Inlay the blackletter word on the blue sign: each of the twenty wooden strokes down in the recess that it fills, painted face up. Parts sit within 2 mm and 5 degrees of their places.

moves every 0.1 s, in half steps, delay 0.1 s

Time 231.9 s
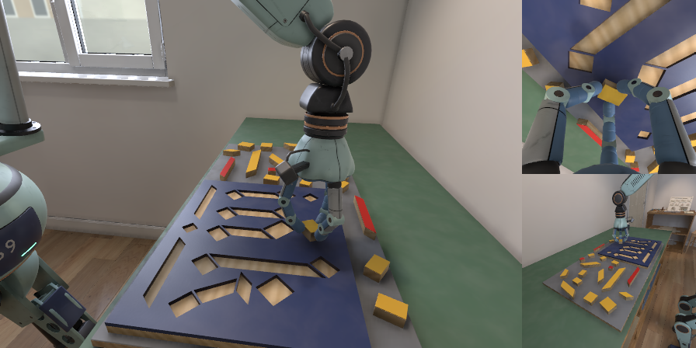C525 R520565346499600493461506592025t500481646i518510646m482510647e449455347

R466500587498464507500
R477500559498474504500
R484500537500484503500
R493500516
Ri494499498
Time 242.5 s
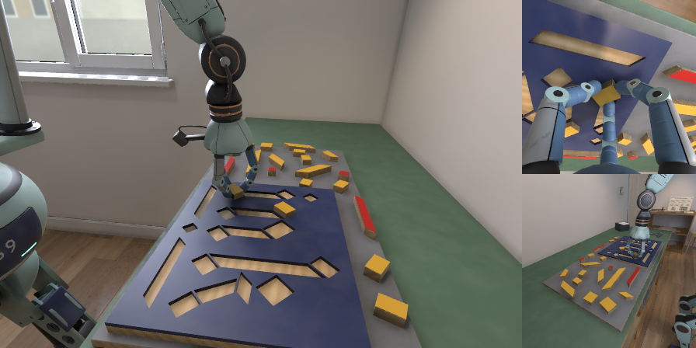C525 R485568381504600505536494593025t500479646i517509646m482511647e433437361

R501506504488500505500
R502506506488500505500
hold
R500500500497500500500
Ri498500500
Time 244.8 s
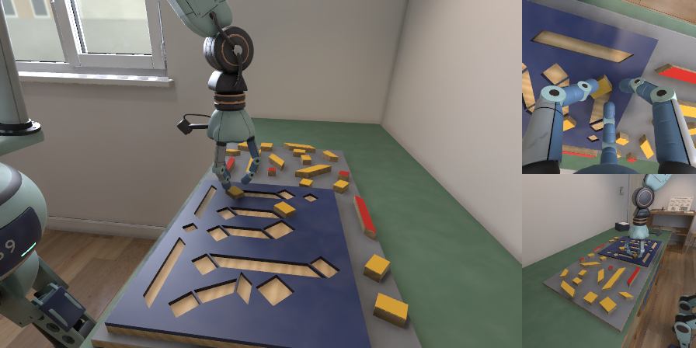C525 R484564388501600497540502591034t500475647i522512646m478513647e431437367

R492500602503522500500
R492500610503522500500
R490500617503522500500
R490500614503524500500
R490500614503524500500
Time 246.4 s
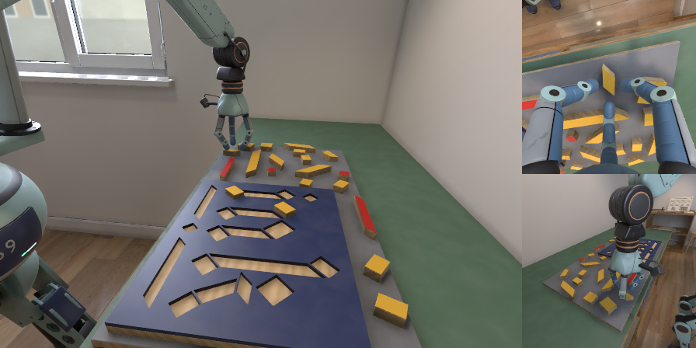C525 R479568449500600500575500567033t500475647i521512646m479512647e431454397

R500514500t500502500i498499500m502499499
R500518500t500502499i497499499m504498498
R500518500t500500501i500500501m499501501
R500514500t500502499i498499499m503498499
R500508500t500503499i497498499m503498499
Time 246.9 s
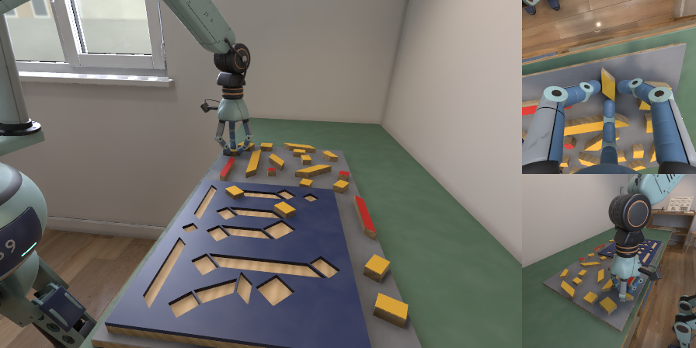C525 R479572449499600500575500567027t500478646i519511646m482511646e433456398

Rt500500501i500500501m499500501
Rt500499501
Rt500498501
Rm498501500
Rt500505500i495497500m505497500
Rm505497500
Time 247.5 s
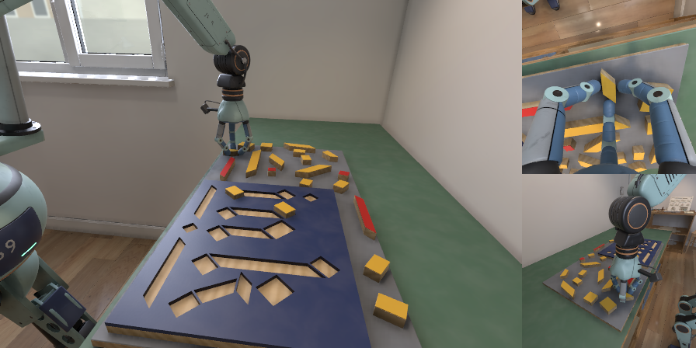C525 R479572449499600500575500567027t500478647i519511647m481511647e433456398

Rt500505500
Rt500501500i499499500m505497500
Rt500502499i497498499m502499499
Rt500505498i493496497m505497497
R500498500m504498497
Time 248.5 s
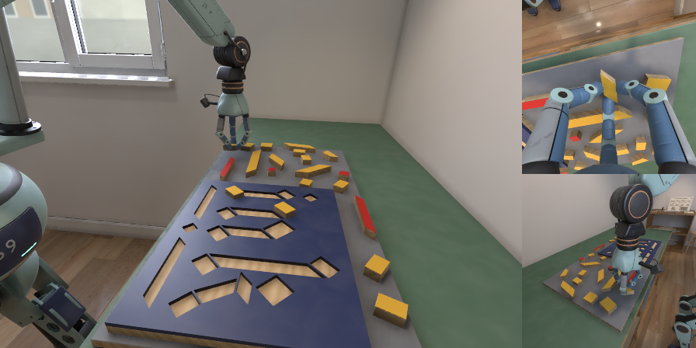C525 R480566446500600501577500564016t500484647i515510647m488506646e432453396

R509486413497528500500
R512496395497534500500
R513498389499538498500
R513500386499538498500i494494496
R513500386497538500500
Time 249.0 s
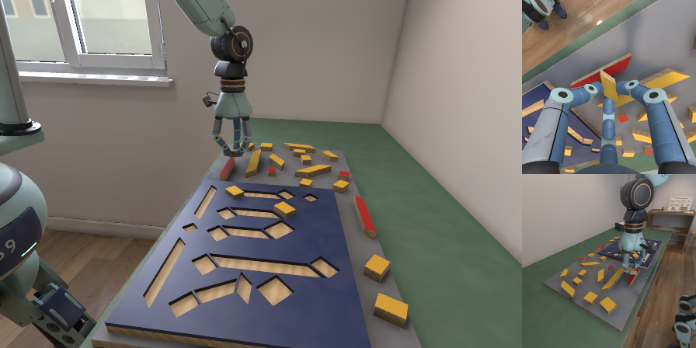C525 R483563417501600500593500536016t500484647i515510647m488507646e431441379

R513500386496538498500
R513500383496538498500i494494497m502501500
R511500387499536498500
R513500386497536497500
R513500386497538497500
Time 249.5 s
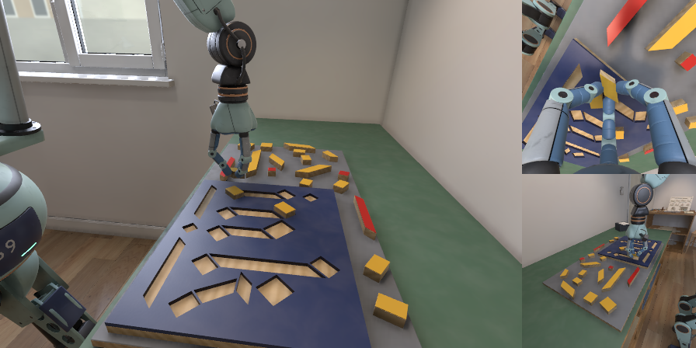C525 R486563389501600498600499505017t500484647i516509647m488507646e431437367

R513500386497538497500
R514500388496536498500
R513500386496538498500
R513500389497536497500
R513500389499536496500
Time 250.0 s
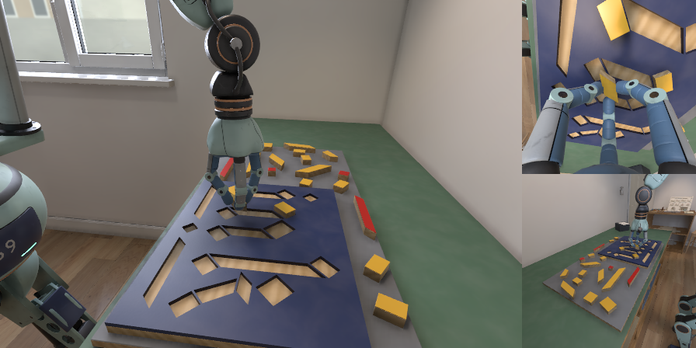C525 R490563354502600496594496466017t500484647i516509647m488507646e432435350

R513498389497536497500
R513498386497536497500
R513500392497536497500
R510502404497532497500
R509508424497524497500
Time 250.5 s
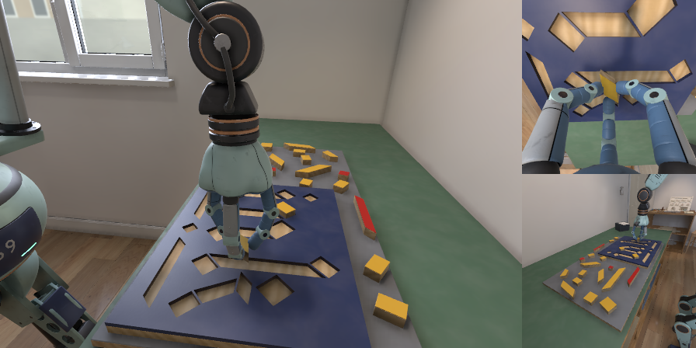C525 R494563324503600494577493436017t500484647i516509647m488507646e433437337

R505514451499516498500
R503514473499510498500
R502512490
R500508500
hold
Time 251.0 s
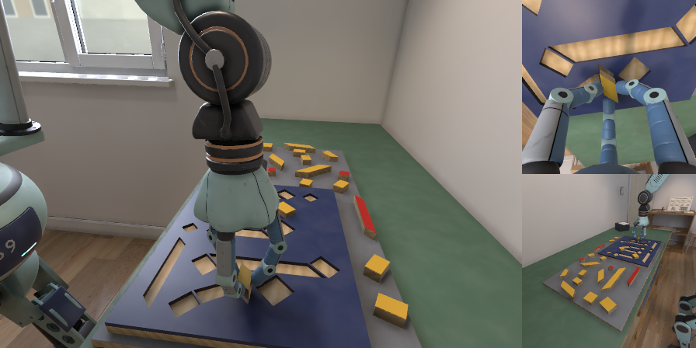C525 R494566317504600493571492430017t500484647i516509647m488507646e435439334

hold
hold
R498502501500502497500
hold
R498502501500502497500
R500504503
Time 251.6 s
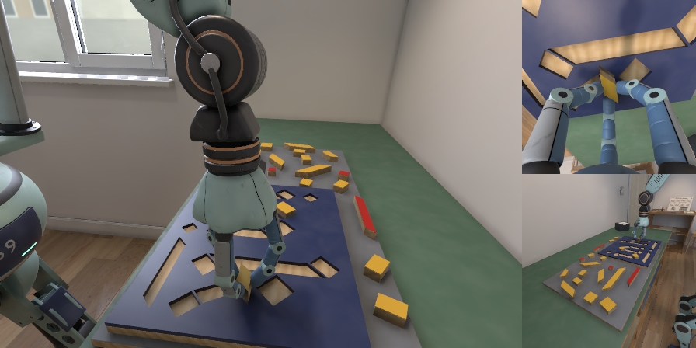C525 R494567317505600493571491430017t500484647i516509647m488507646e435439334

R500506503502500499500
R498506501
R498504504
R498502507
R500502506504500502500
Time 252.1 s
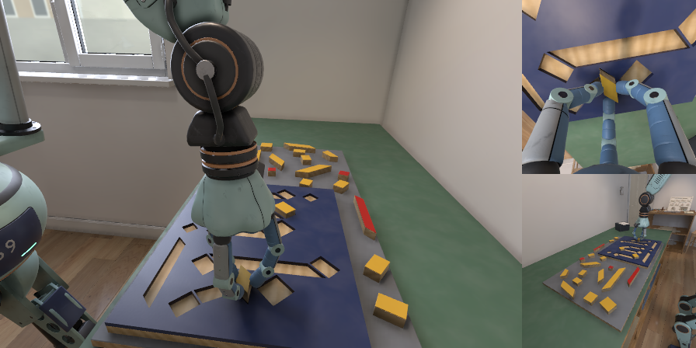C525 R494568318506600494570491429017t500484647i516509647m488507646e435439334

R502504499508500503500
R502506493508500506500
R502506493508500506500
hold
hold
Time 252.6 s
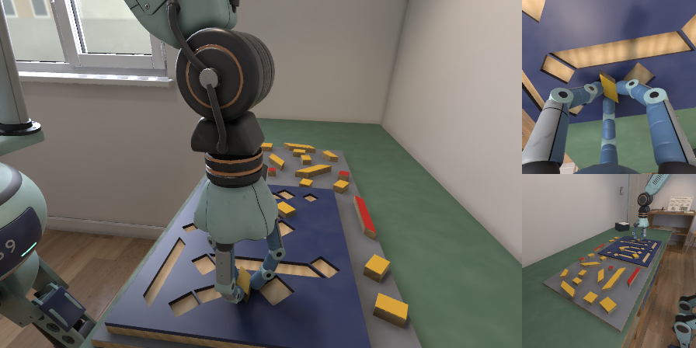C525 R494569317502600499570498429017t500484646i516509647m488507646e436441332

R500500500
hold
Rt500502499i495496498m501501500
Rt500501500i498498499m501500500
Rt500499500i501500500m499501500
Rt500497500i503502500m497502500
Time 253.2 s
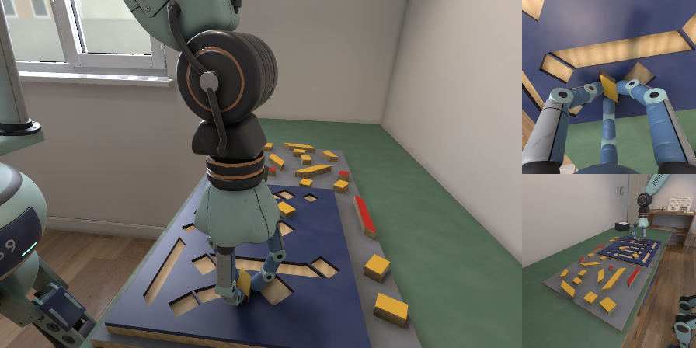C525 R494569317502600500570498429017t500483647i516510647m487507646e437441332

Rt500495500i504502500m495503500
Rt500491500i507504499m492505500
Rt500494500i504502499m493504500
hold
hold
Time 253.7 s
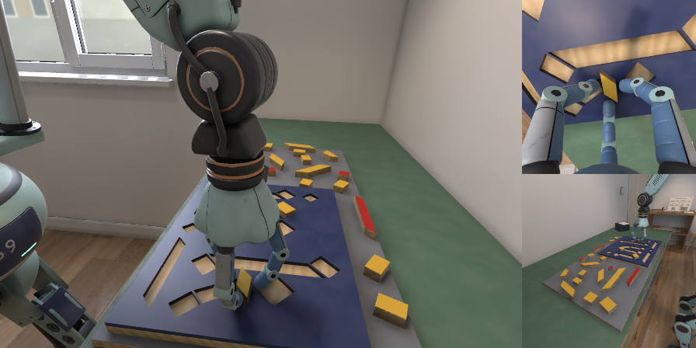C525 R494569317502600500570498429033t500475647i522513647m480512646e437441332

hold
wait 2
R500498500
R500490500
R503482500
R516480500500498500500
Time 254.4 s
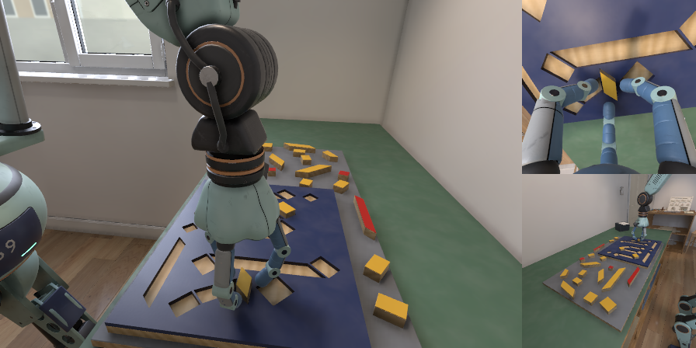C525 R494567317502600500570498429035t500475647i522513646m478513646e436440332

R531484497501494502500
R556490494501492502500
R576498493500488500500
R591500493498486501500
R601500492498486501500
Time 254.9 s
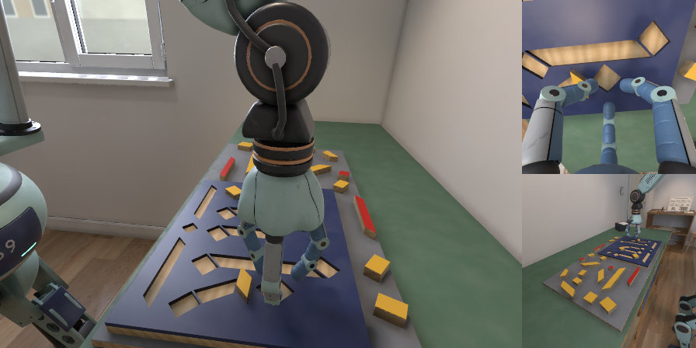C525 R508565316501600501576499435035t500475647i522513646m478513646e440446332

R604502492500484500500
R603504491500484500500
R594508493500486500500
R580514495500488500500
R554516496499492498500
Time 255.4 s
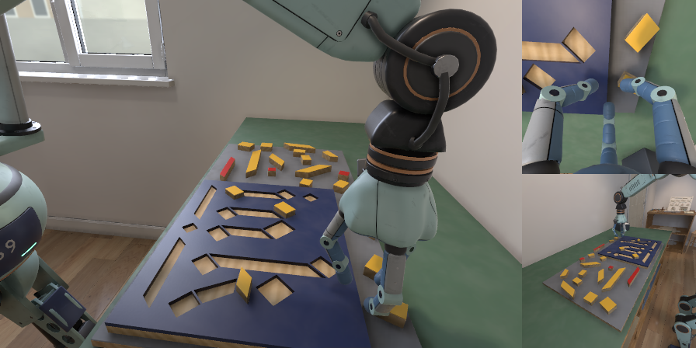C525 R537566314499600501585502447035t500475647i522513646m478513646e457476330

R533514495499494498500
R516506497
hold
hold
hold
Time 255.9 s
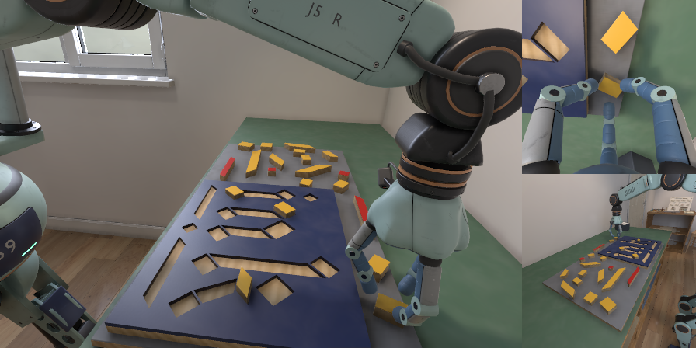C525 R541568313499600500586501449035t500475647i522513646m478513646e459484330

R501506502500500497500
R501514502
R501518502
R500516500
R500512500
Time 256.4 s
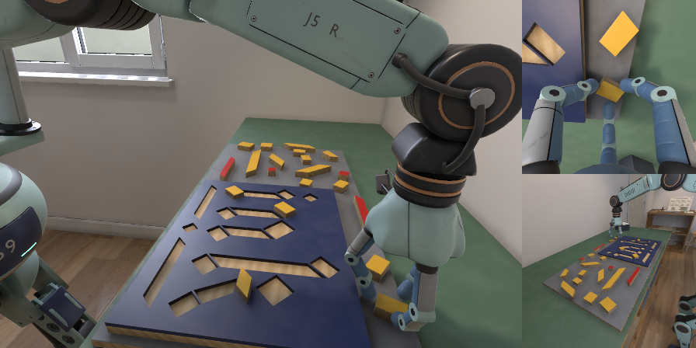C525 R541571314500600500586500449035t500475647i522513646m478513646e459485330

R500508500
hold
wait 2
Rt500505500i496498500m504498500
hold
Rt500505500i496498500
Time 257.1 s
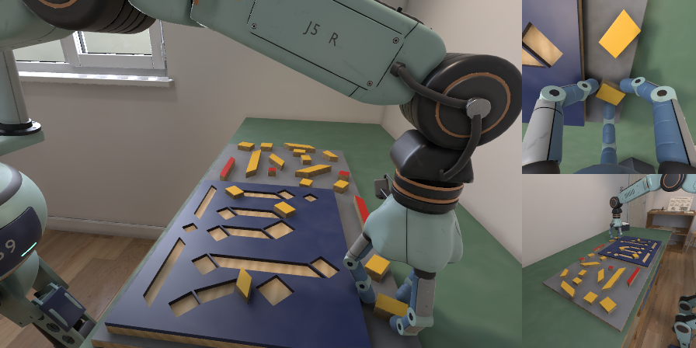C525 R541572314500600500586500449031t500477647i521512647m480512646e459485330

Rt500505500i496497500m504498500
Rt500502499i497498499m502498499
Rt500504498i495497497m505497497
R500494500m505497497
R500482500500502500500t500502499i495499498m505498498
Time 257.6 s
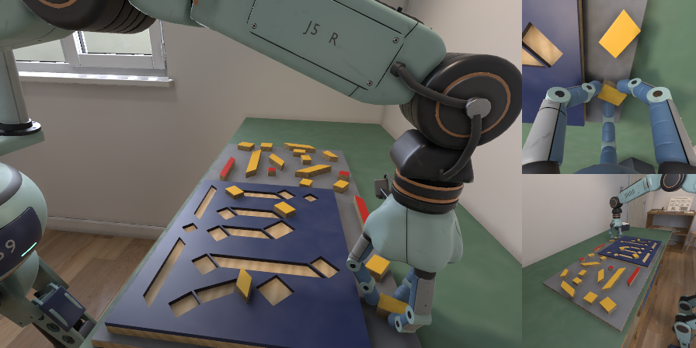C525 R541572314500600500586500449025t500481646i519510646m482510646e459485330

R494468505502504499500
R485456513502508499500
R470460526504516499500
R453478540508526501500m506500498
R444492548510532499500
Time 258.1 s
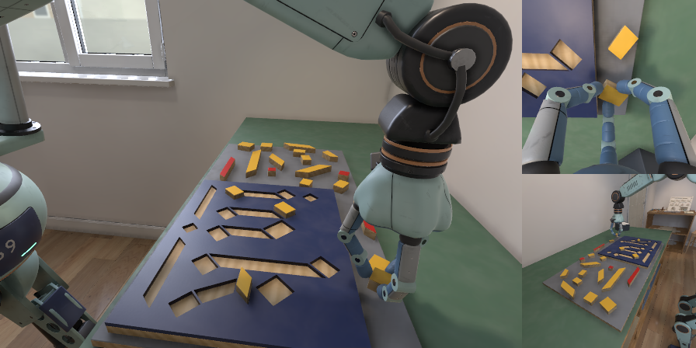C525 R535563319502600503579501438024t500482646i518510646m482509646e454469332

R442498552510532499500
R447502546510528502500t500501499i496498498m504498498
R461510534507522502500
R476514521504514502500m504498499
R491514508t500501500i496499499m504499499
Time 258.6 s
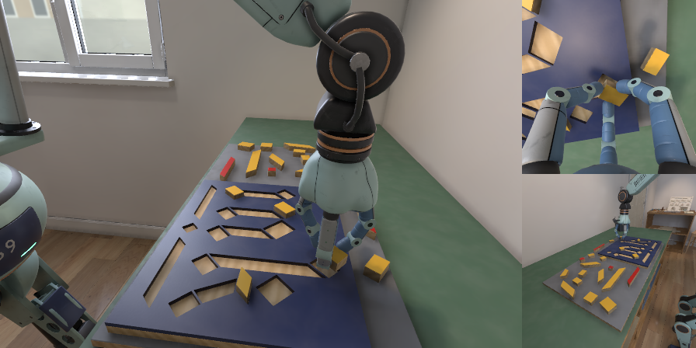C525 R523565330503600509563505422023t500482645i518509646m482509646e449456335

R498510501
R500506500501500502500i496500499
hold
hold
R498502501499500496500
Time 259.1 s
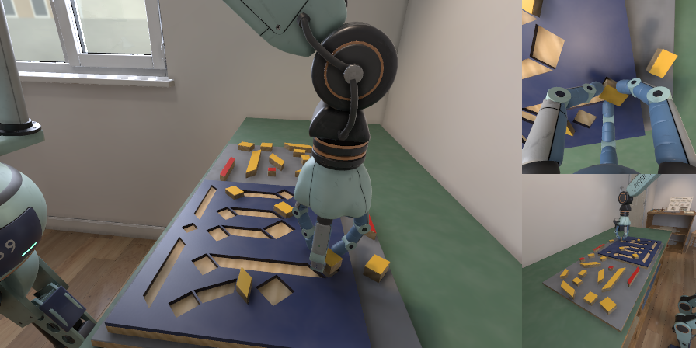C525 R523566330502599510562507422023t500482646i518510646m482509646e449457335

R497504503498502491500
R497504503498502494500
R498504501497500497500
R500506500
R500506500
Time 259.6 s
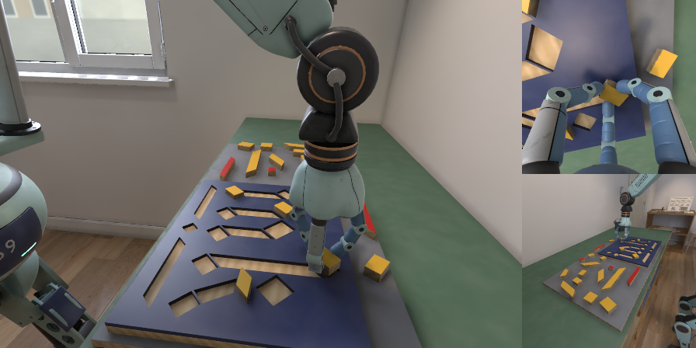C525 R522567331507599508562502421023t500482646i518510646m482509646e448455336

R500504497
R499502496499500498500i496499499
R499504498493500501500
R500504503490500503500m505500498
R502506506488500505500i496500499m504500499
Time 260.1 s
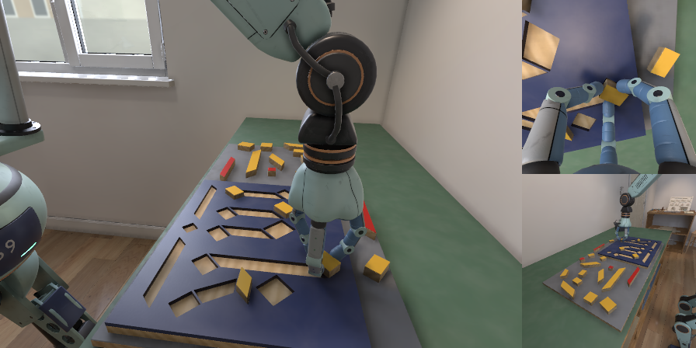C525 R522569330506600505562500421023t500482646i519510646m482510646e448455336

R502504506487500503500
R501502504
Ri496499499m503499499
hold
hold
Rt500499500i497499499m503499499
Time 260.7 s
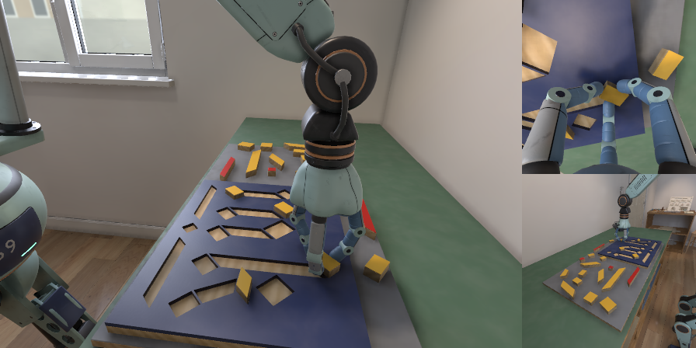C525 R522569331505600498562496421024t500483645i519510646m482510646e449456339

Rt500496500i499501499m500501499
Rt500493501i502502500m497502500
Rt500493501i503503500m496503500
hold
Rt500496501
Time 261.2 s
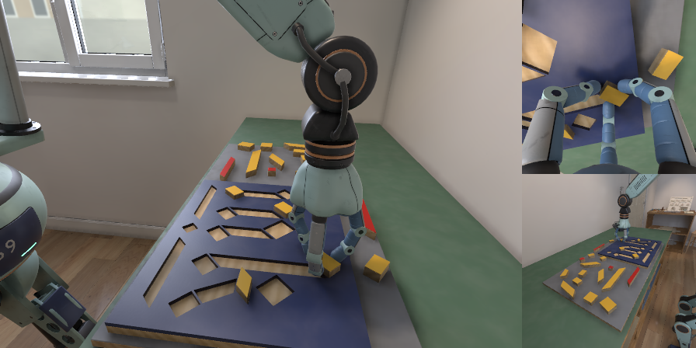C525 R522569331505600498562496421030t500477646i520511646m479511646e449456339

hold
Rt500497501
R500496500
R500488500
R508480501500504500500t500499500
R521478500501510502500t500501500
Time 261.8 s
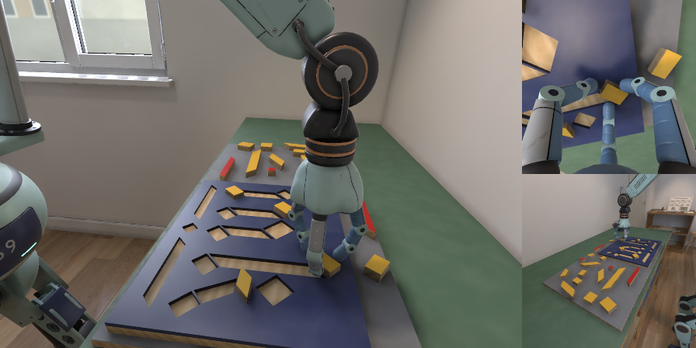C525 R523567331505600498561496421036t500473647i522513646m478513646e449455339

R538484499503520503500
R558494500503530503500
R571504500503534503500
R569512501503532503500
R555516500503528503500
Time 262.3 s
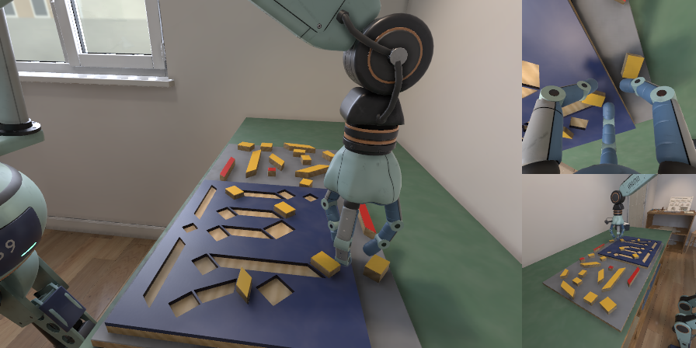C525 R537565331501600500541499409035t500474647i522513646m478513646e457472339

R538516499501520502500
R521512500500510500500
R508506501
hold
hold
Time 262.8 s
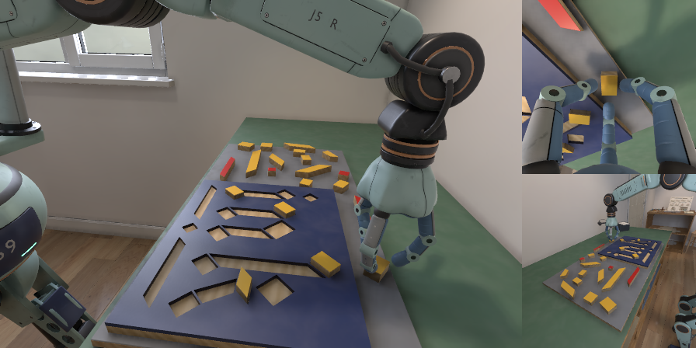C525 R544568331499600501529501404035t500474647i522513646m478513646e460483339

R500506500
R500514500
R498518501
R500518500
R500512500
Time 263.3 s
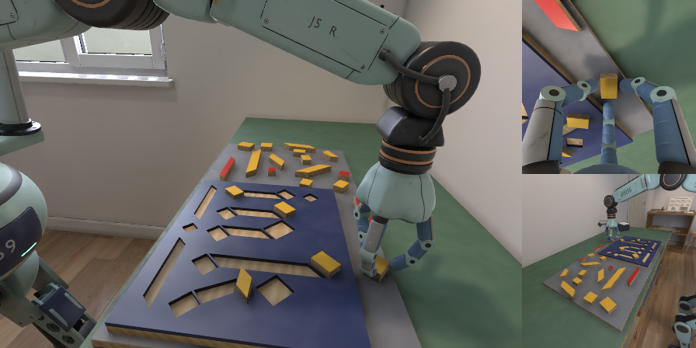C525 R544570331500600501530501404035t500474647i522513646m478513646e460484339

R500508500
hold
hold
hold
Rt500506499i496498500m504498500
hold
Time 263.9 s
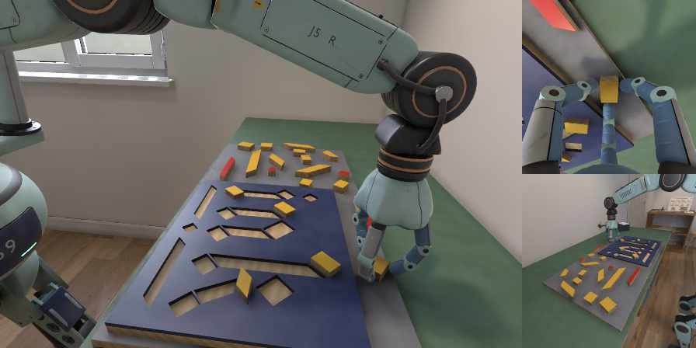C525 R544572331500600501530501404035t500474647i522513646m478513646e461485339

Rt500506500i496498500
Rt500502500i498499500m504498500
Ri497498499m502499499
Rt500503498i495496497m505497498
R500494500m504498498
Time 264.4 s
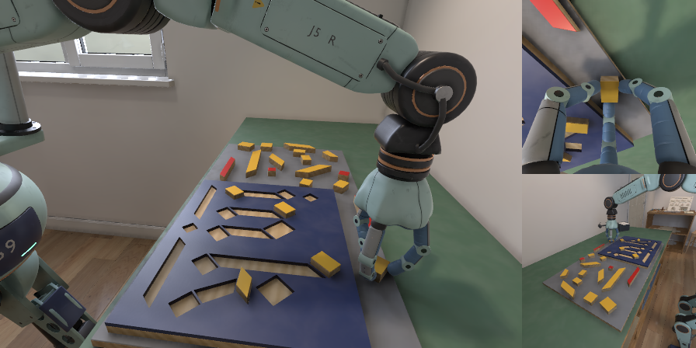C525 R544572331500600501530501404027t500479647i519512647m481511646e461485339

R500482500t500505498i494496498m504498499
R495468507499496498500i496496499
R490456516497488500500
R482458531498474501500
R474478549497462503500
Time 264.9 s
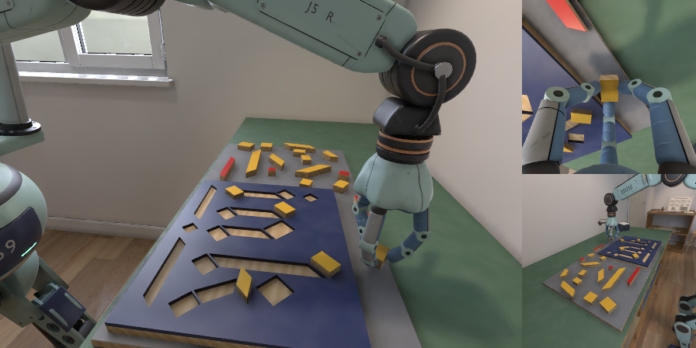C525 R543566332500600500534499406025t500480646i518511647m483510646e459479340

R466492561497452503500m501499499
R462498569497446503500i496495498
R461498571497444503500m501498499
R461498571497444505500
R461500571497444505500
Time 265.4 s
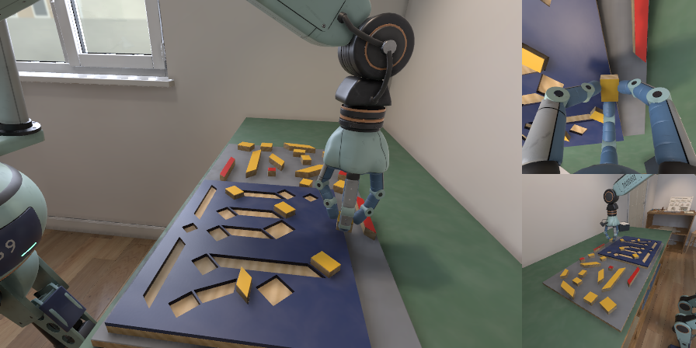C525 R533563349500600497572498430024t500480646i518511647m483510646e454465349

R461500571497444505500
R461500571497444505500
R460500574498442507500
R462500569498446507500
R464500565500448506500
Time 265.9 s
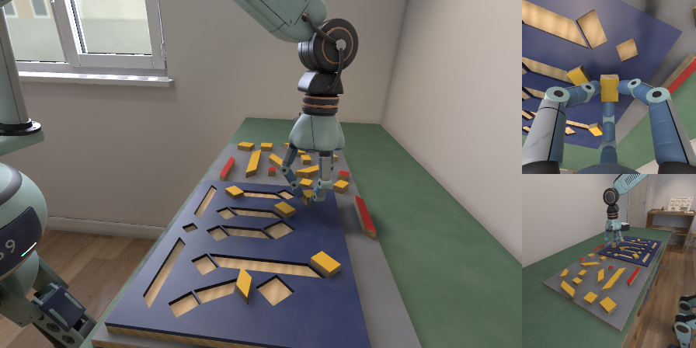C525 R521563370498600492599501483024t500480646i518510647m483509646e449456361

R469504553500458506500
R477510541498468504500
R487514525500480503500
R496514511
R498510501
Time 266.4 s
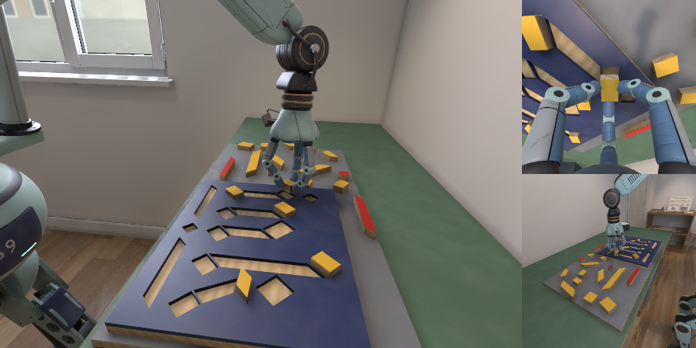C525 R515565381497599490599504514024t500480646i517510647m483509646e447455366

hold
R500502500
hold
hold
R499502498501500502500
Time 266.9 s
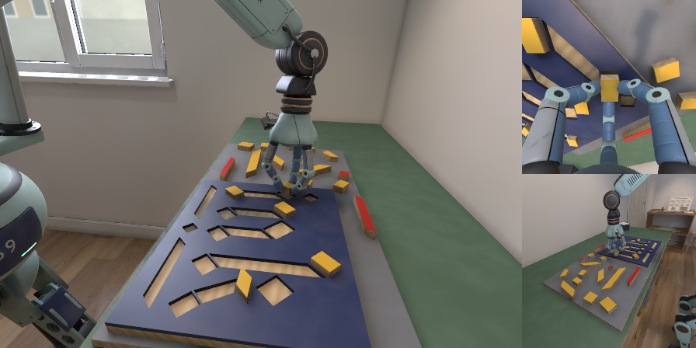C525 R515566382497600491599505514024t500480646i517510646m483509646e448456366

R499504498503500503500
R499504498503500503500
R500504500
R498506501503500500500
R498506501
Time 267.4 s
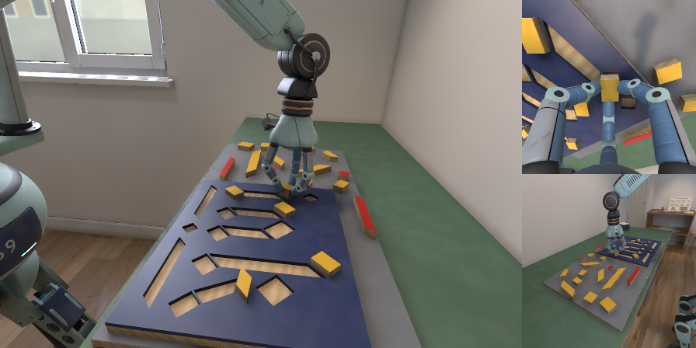C525 R515568382495600493599506514023t500480646i517510646m483509646e448457365

R500504503
R501502504
R500502503506500498500
R499504498511500498500
R499504496513500497500
